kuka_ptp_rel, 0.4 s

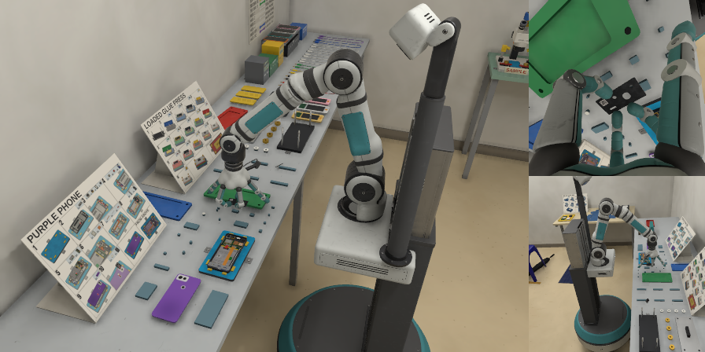R joints -3 10 124 -1 46 -88, 477 23 63, 0 -1 -100, -3 100 -1, 33, tips 0 -24 133, 103 -33 138, 14 20 132, -14 20 132, -102 -33 138. Torso joints 521. Base. Camera 33 1184 1033, 23 -79 -57, -96 -29 1

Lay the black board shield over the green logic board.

PTP_REL {A1 -15.14, A2 0.57, A3 0.96, A4 0.02, A5 -1.53, A6 15.13}
GRIP(17.7)
